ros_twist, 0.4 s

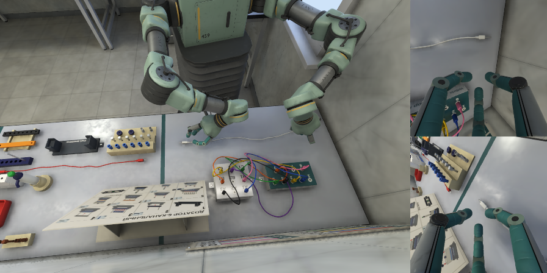R 441 -196 70, -12 -70 -71, 12 70 -71, 28, tips 0 -22 147, 19 11 147, -19 11 146. L 585 247 127, 11 53 -84, -37 81 46, 28, tips 0 22 147, 19 -11 146, -19 -11 146. Base. Camera 802 -242 777, -44 12 -89, 28 96 0

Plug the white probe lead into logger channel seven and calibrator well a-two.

right_twist: {linear: {x: -0.009, y: -0.014, z: -0.028}, angular: {x: -0.01, y: 0.01, z: 0.00}}
right_gripper: {position: 0.029}
right_thumb: {thumb_x: 0.000, thumb_y: 0.000, thumb_z: 0.000}
right_index: {index_x: 0.000, index_y: 0.000, index_z: 0.000}
right_middle: {middle_x: 0.000, middle_y: 0.000, middle_z: 0.000}
left_twist: {linear: {x: -0.071, y: 0.055, z: -0.050}, angular: {x: 0.50, y: 0.59, z: -0.71}}
left_gripper: {position: 0.029}
left_thumb: {thumb_x: 0.000, thumb_y: 0.000, thumb_z: 0.000}
left_index: {index_x: 0.000, index_y: 0.000, index_z: 0.000}
left_middle: {middle_x: 0.000, middle_y: 0.000, middle_z: 0.000}
cmd_vel: {linear: {x: 0.000, y: 0.000}, angular: {z: 0.000}}
